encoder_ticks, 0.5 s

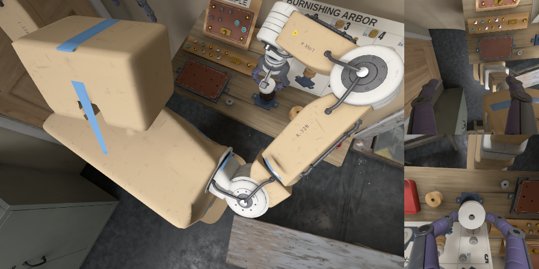R joints 127 18 -114 105 -70 29 81, 379 -169 158, 0 0 -100, -6 100 0, 48, tips 0 -32 146, 0 32 146. L joints 167 22 -132 100 -84 65 -126, 309 269 359, 0 0 -100, 0 -100 0, 126, tips 0 75 146, 0 -74 147. Torso joints 481. Base. Camera -3 -258 848, 16 26 -95, 53 -84 -14
3493,2256,755,3237,1251,2380,2971,48,0,-32,146,0,32,146,3954,2300,546,3184,1096,2784,612,126,0,75,146,0,-74,147,481,0,0,2048

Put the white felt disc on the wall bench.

3378,2234,776,3407,1300,2209,3166,33,0,-22,144,0,17,142,3953,2299,544,3182,1096,2785,609,126,0,75,146,0,-74,147,480,0,0,2048
